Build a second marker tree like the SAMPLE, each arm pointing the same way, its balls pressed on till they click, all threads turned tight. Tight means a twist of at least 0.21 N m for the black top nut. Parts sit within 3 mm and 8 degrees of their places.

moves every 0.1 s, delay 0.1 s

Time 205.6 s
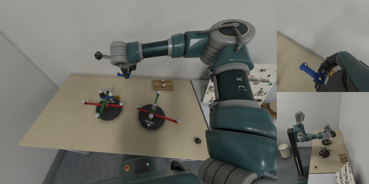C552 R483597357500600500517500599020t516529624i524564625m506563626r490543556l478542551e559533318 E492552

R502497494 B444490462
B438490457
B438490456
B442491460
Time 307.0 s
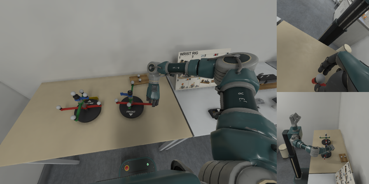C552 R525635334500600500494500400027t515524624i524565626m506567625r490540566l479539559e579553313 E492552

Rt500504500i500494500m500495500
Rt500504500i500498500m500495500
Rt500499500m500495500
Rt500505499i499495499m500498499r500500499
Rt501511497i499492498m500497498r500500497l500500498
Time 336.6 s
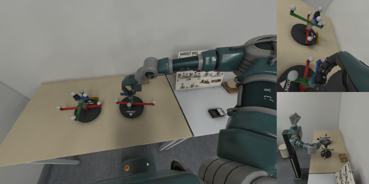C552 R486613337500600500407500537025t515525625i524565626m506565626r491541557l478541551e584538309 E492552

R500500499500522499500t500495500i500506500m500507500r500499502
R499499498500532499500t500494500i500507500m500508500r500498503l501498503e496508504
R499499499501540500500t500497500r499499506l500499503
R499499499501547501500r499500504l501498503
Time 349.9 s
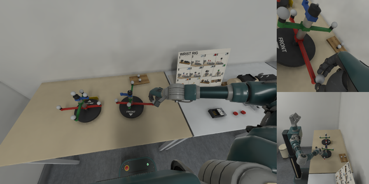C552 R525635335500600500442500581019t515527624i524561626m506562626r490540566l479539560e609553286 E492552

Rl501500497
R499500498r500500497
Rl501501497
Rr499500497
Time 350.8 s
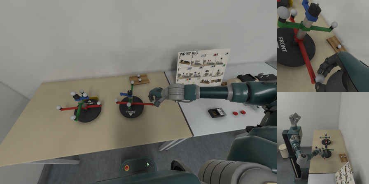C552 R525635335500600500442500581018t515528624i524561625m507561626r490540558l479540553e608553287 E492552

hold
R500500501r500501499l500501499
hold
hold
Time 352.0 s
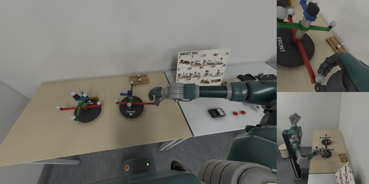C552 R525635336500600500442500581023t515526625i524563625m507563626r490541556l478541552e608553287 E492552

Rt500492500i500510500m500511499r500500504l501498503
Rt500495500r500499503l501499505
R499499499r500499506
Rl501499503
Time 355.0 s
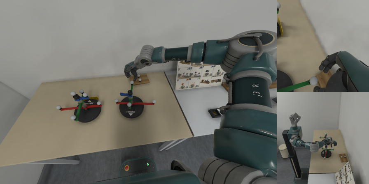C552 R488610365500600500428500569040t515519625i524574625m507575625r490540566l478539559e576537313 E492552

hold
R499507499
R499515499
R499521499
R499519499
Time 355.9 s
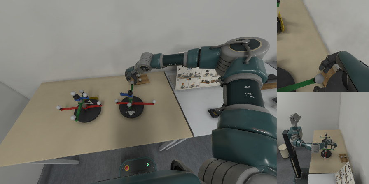C552 R488619365500600500428500569040t515519625i524574625m507575625r490540566l478539559e575542314 E492552

hold
Rt500503500i500497500m499497500
Rt500506500i500495500m499495500
Rm500495500
Rt500505500i500495500m500495500
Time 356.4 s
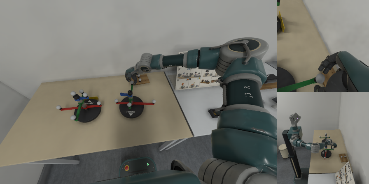C552 R488619365500600500428500569033t515523625i524570625m506571625r490540566l478539559e575543314 E492552

Rt500504500i500495500m500495500
Rt500504500i500495500m500495500
Rt500505500i500495500m500495500
Rt500505500i500495500m500495500
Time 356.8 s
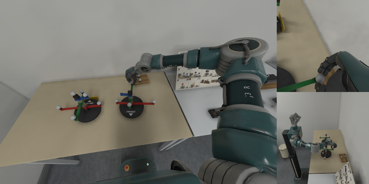C552 R488619365500600500428500569022t515528625i524564625m506565625r490540566l478539559e575543314 E492552

Rt500500499i500497500m500495500
Rt500504499i499498499m500498499
Rt501510497i499496498m500497498r500501498l501501498
Rt501516496i498494498m500495497r500500497
Rl501501497
Ri499493498m500494497r500500497
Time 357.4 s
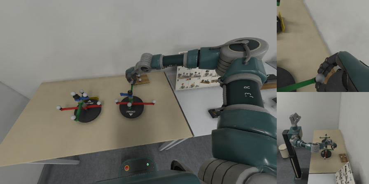C552 R488619365500600500428500569018t515530624i524563625m506563625r490540564l479540557e575543314 E492552

Rr500500497l500500498
Rr500500497l500500498
hold
Rr500500497l500501498
hold
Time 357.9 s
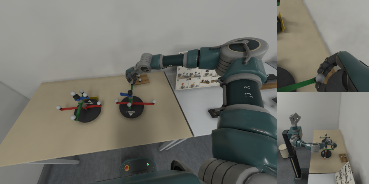C552 R488619365500600500428500569018t515530624i524562625m507563625r491540560l479540554e575543314 E492552

R498500499
R497500499r499501498l500501498
R496499499
hold
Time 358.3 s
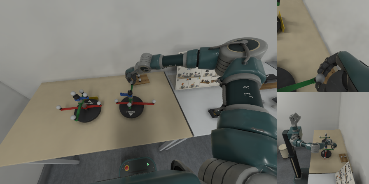C552 R488619365500600500428500569018t515530624i524562625m507563625r490541557l478541552e574543315 E492552

Rt502514496r500502499
R498500499
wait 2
Rt501511497i499495498m499495498
Rt500504499i500498499m500498499
R499499499t500499500i500501500m500501500
Rt500499500i500502500m500502500
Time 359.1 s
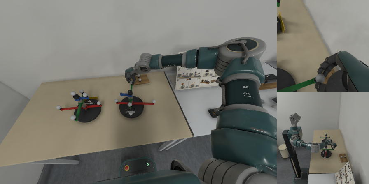C552 R487619365500600500428500569019t515529624i524562625m506563625r490542556l478542551e574543315 E492552

Rt500499500i500502500m500502500
Rt500498500i500503500m500503500
Rt500495500i500506500m500506500r500499501l500499501
Rt500494500i500506500r500497503l500498504
Rt500496500m500504500r500498506l500499503
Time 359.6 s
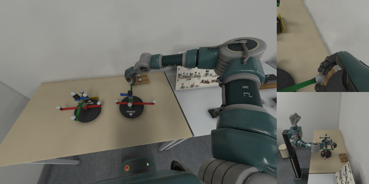C552 R487619365500600500428500569029t514524625i524568625m506569625r490542557l478541552e574543315 E492552

Rl501499505
Rt501500500r500500503l501499504
Ri499501500r500500502l501499504
Rr500500502l500500502
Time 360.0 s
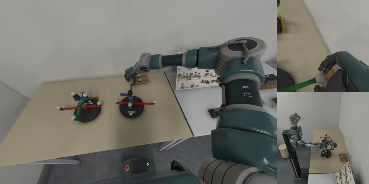C552 R487619365500600500428500569034t515522624i524571625m506571625r490540562l479539557e574543315 E492552

Rr500500502l500500502
R499498498r500500502l500500501
R499490498r500500502
R499480497500501500500
R495470491500505500500
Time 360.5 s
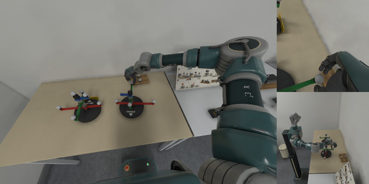C552 R487617365500600500428500569034t515522624i524571625m506571625r490540566l479539560e574542315 E492552

R489466482500511500500e497477497
R482469470500519500500
R477476461500526500500
R476484456501530500500
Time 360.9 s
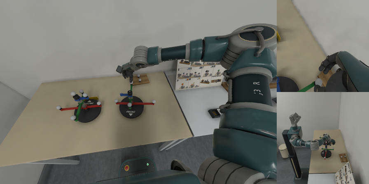C552 R482605357500600500442500582034t515522624i524571625m506571625r490540566l479539560e573534314 E492552

R478489456501530500500
R482497460500527500500
R486505465500523500500
R491513476499516499500
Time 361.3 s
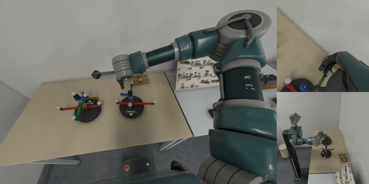C552 R475602341499600501478499598034t515522624i524571625m506571625r490540566l479539560e561528317 E492552

R495516487499509499500
R499511495
hold
hold
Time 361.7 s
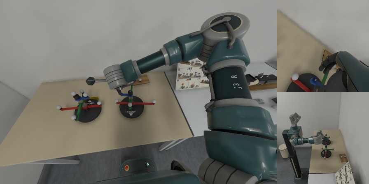C552 R474606337500600500490500599034t515522624i524571625m506571625r490540566l479539560e554530319 E492552

hold
R498500499
hold
hold
R499500499
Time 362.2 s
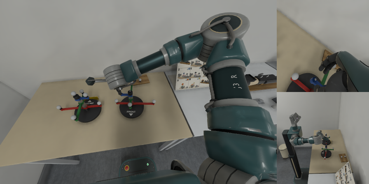C552 R473607337500600500489500599034t515522624i524571625m506571625r490540566l479539560e553530319 E492552

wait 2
R498508499
R498515500
R499520500e496509503
R499519500
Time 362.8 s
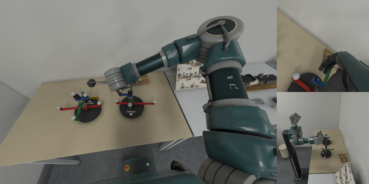C552 R473610337500600500489500599034t515522624i524571625m506571625r490540566l479539560e553532320 E492552

R499515498
R499511498
R499505498501500501500
hold
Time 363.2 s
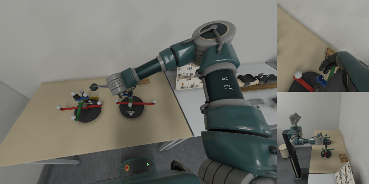C552 R473616337500600500489500599034t515522624i524571625m506571625r490540566l479539560e551535320 E492552

hold
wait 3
R500499499
hold
hold
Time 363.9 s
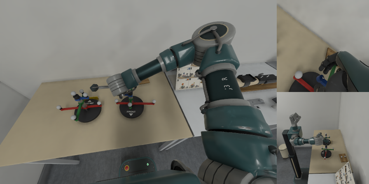C552 R473616337499600500489499599034t515522624i524571625m506571625r490540566l479539560e551535321 E492552

hold
Rt500503500i500498500m500498500
Rt500505500i500496500m500496500
Rt500505500m500496500
Rt500505500i500496500m500496500
Rt500504500i500496500m500496500
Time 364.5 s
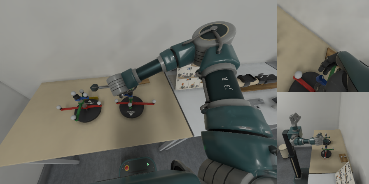C552 R473616337499600500489499599027t515526624i523568625m506568625r490540566l479539560e552535320 E492552

Rt500504500i500496500m500496500
Rt499504500i500496500m500496500
Rt499504500i500496500m500496500
Rt500504500i500496500m500496500
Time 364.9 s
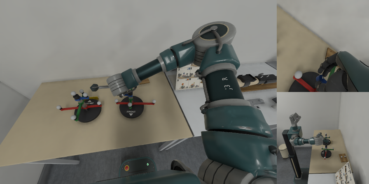C552 R473616337499600500489499599017t515531624i524563625m506563625r490540566l479539560e552535320 E492552

Rt500505500i500496500m500496500
Rt500500499i500496500m500496500
Ri500496500m500501500
Rt500503499i500501500m500499500
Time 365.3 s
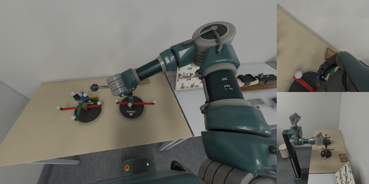C552 R473616337499600500489499599010t515533625i524559625m506559625r490540566l479539560e552535321 E492552

Rt501510498i500499499m500498499r500500499l500500499
Rt501514497i499497499m500495498r500500497l501500497
Rt501510498i499496499
Rt501510497i499495498m499494497r500500497l501501497
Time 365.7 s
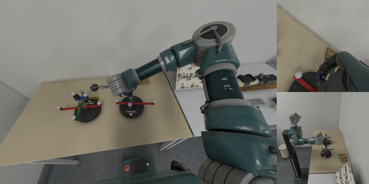C552 R473616337499600500489499599009t515535624i524559625m506559625r490540565l479539558e552535321 E492552

Rr500500497l501500497
Rr500500497l500500498
Rr500500497l500500498
Rt501511497r500501497l500500498
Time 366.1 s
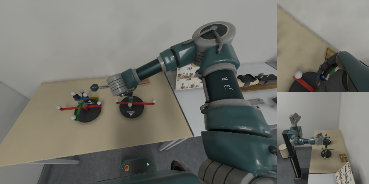C552 R473616337499600500489499599008t515536624i524558625m506559625r490540561l479539555e552535320 E492552

Rl500501498
R499500498i499495499r500501498l500501498
R499500497m500493497
R499500496t502511496r499501499l500501499
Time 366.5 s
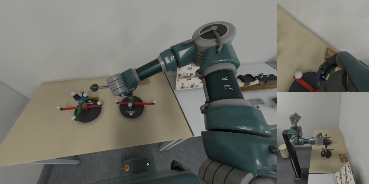C552 R473616337499600500489499599008t515536624i524558625m506559625r490541558l479540552e552535320 E492552

R499500496t502512496i499495498
R499500496r499501499l500501499
Rt502513496i499494498m500492497r500501499
Rr500502499
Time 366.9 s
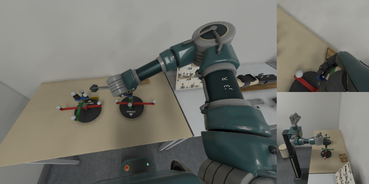C552 R473616336499600501489499599007t514536624i524558625m506560625r490542557l478541551e551535320 E492552

Rm500491496
hold
Rt502510497i499496498m499493497
Rt501503499i500499499m500498499
R499499499t500499500i500501500m500501500
Rt500499500i500501500m500501500
Rt500498500i500502500m500502500
Rt500498500i500502500m500502500
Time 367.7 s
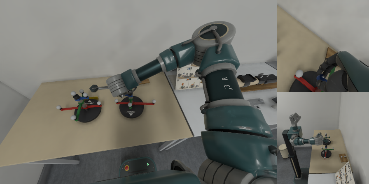C552 R473616336499600500489500599011t514535624i524559625m506562626r490543556l478542551e551535320 E492552

Rt500494500i500506500m500506500r500499501l500499501
Rt501489500i500511501m500510500r500498504
Rt501488500i499511501m500509500l501498505
Rr500498507l501499504
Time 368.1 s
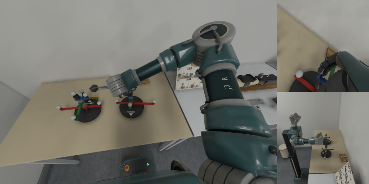C552 R473616336499600500489499599027t514526624i524568625m506570626r490542558l478541552e551535321 E492552

Rr500499505
Rr500500504l501499503
Rr500500502
Rr500500502l500499503
hold
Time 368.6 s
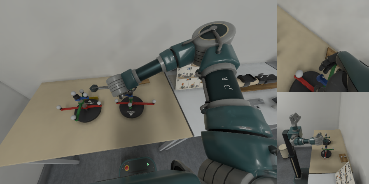C552 R473616336499600500489499599037t515520624i523573626m506573626r490540565l479539558e551535321 E492552

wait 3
R499497498
R499488498
R500478499500498499500
R504469500500491499500
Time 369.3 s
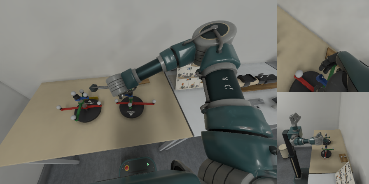C552 R473614336499600500489500599037t515520624i523573626m506573626r490540566l478538559e552534320 E492552

R509466499500483499500
R515469500500475500500
R518477500500469500500
R519485500499466500500
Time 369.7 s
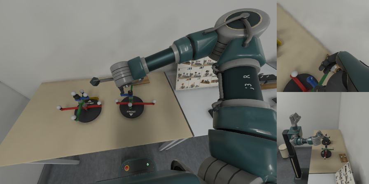C552 R477602336500600501469500595038t515520624i523573626m506573626r490540566l478538559e563527316 E492552

R518490500499465499500
R516496500500468499500
R513503499500473500500e526506487
R509512499500481500500
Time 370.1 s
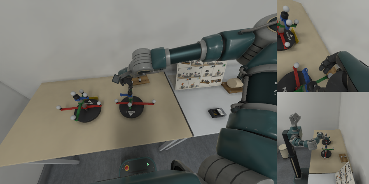C552 R484598337501600500430500571038t515520624i523573626m506573626r490540566l478538559e580528308 E492552

R505516499500489500500
R502513498
hold
hold
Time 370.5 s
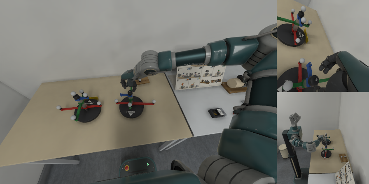C552 R487603336500600500418500557038t515520624i523573626m506573626r490540566l478538559e584531307 E492552

hold
hold
R498507500
R498514500500499500500
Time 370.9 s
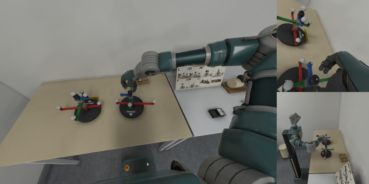C552 R487603336500600500418500557038t515520624i523573626m506573626r490540566l478538559e584531307 E492552

R498519500
R499518500
R499515499
R499511498
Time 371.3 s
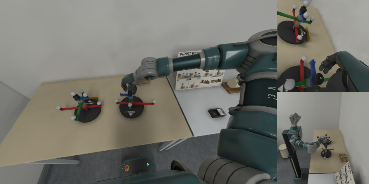C552 R487610337500600500417500556038t515520624i523573626m506573626r490540566l478538559e583535308 E492552

hold
hold
R499500499
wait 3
R499499500
hold
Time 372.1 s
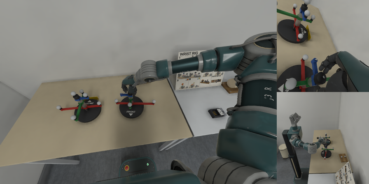C552 R487612337500600500417500556038t515520624i523573626m506573626r490540566l478538559e583537309 E492552

hold
R499500498
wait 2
R499500499500501500500t500505500i500493500m500494500
hold
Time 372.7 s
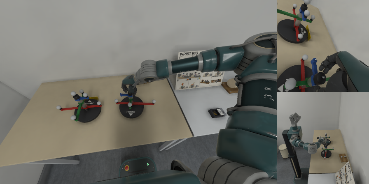C552 R487612337500600500417500556037t515520624i523573626m506573626r490540566l478538559e583537309 E492552

R499500499500501500500t500505500i500493499m500494499
R499499498500501500500t500504500i500493499m500494499
R499499498500502500500t500499500i500498500m500495500
Ri500499500m500496500
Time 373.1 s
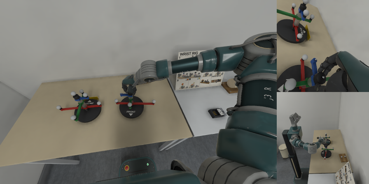C552 R487612337500600500418500558025t515525625i524565626m506565625r490540566l478538559e583537309 E492552

R499500498500504500500t501513497i499494498m500496498r500500499l500501500
R499500498500508500500t502525493i498488496m499491495r500500497l501501498
R499500498500514500500t503525492i498488496m499490495e497499502
R499499499501517500500i498487496m499489496r500500497l501501497
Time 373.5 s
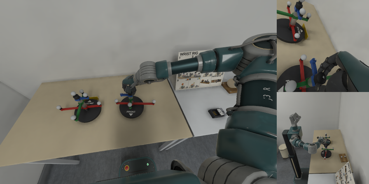C552 R487612337500600499423500564022t514527624i524564625m506564625r490540564l479539558e583538309 E492552

R499499500501519499500m500489496r500500497
R499499500500520500500l500500498
R499499500500520500500r500500497l500500498
R499499499500520500500
